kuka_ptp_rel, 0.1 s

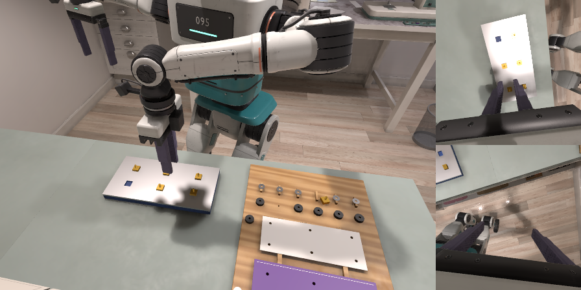R joints 118 79 -88 128 -66 110 -127, 299 -329 230, 0 0 -100, 0 -100 0, 128. L joints 108 30 -108 97 -75 81 -7, 468 127 121, 0 0 -100, -94 -35 0, 28. Torso joints 318. Base. Camera 766 479 587, -61 -42 -67, -57 82 0

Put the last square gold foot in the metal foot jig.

R: PTP_REL {A1 0.06, A2 -0.04, A3 0.05, A4 0.08, A5 0.08, A6 0.03, A7 0.14}
L: PTP_REL {A1 0.21, A2 1.60, A3 -0.23, A4 1.62, A5 -0.34, A6 -0.11, A7 0.51}
